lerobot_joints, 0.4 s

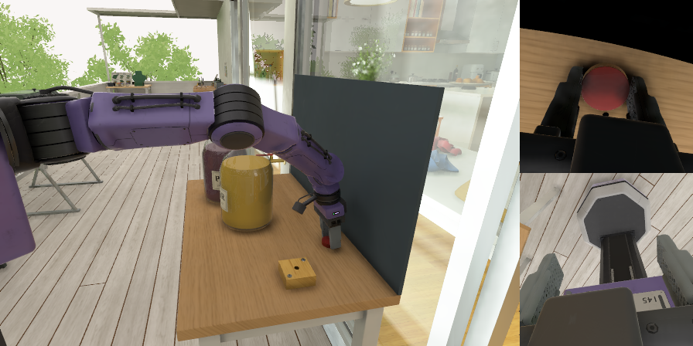R joints 141 20 82 97 100 116 -143, 350 2 435, 0 0 -100, 0 -100 0, 94. L joints 99 38 -51 60 82 -58 -26, 353 757 17, 11 13 -99, 75 -66 0, 45. Torso joints 681. Base. Camera 619 62 474, -56 75 -34, 80 60 0
{"right_j1.pos": 140.8, "right_j2.pos": 19.7, "right_j3.pos": 82.5, "right_j4.pos": 97.0, "right_j5.pos": 99.6, "right_j6.pos": 116.4, "right_j7.pos": -142.6, "right_grip.pos": 100, "left_j1.pos": 98.5, "left_j2.pos": 37.9, "left_j3.pos": -51.5, "left_j4.pos": 60.2, "left_j5.pos": 81.6, "left_j6.pos": -58.3, "left_j7.pos": -26.5, "left_grip.pos": 48, "t1.pos": 680.9, "forward.pos": 0.0, "left.pos": 0.0, "turn_left.pos": 0.0}

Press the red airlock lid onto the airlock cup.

{"right_j1.pos": 140.8, "right_j2.pos": 19.8, "right_j3.pos": 82.5, "right_j4.pos": 97.1, "right_j5.pos": 99.6, "right_j6.pos": 116.4, "right_j7.pos": -142.7, "right_grip.pos": 100, "left_j1.pos": 103.4, "left_j2.pos": 35.5, "left_j3.pos": -56.1, "left_j4.pos": 64.5, "left_j5.pos": 82.5, "left_j6.pos": -60.8, "left_j7.pos": -27.0, "left_grip.pos": 37, "t1.pos": 680.6, "forward.pos": 0.0, "left.pos": 0.0, "turn_left.pos": 0.0}
